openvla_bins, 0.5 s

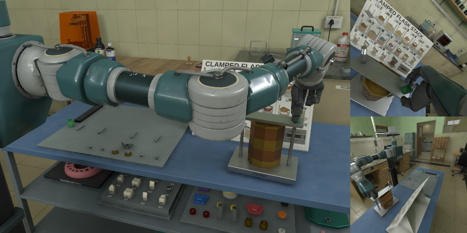R 344 -6 835, 2 91 41, 40 -38 83, 38, tips 15 21 124, 24 73 125, 7 73 125, -10 41 65, -22 40 58. Base. Camera 1397, -2 -91 -41

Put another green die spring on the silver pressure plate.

127 104 117 127 128 128 100 128 128 128 128 128 128 128 128 128 128 127 128 128 127 130 128 128 128
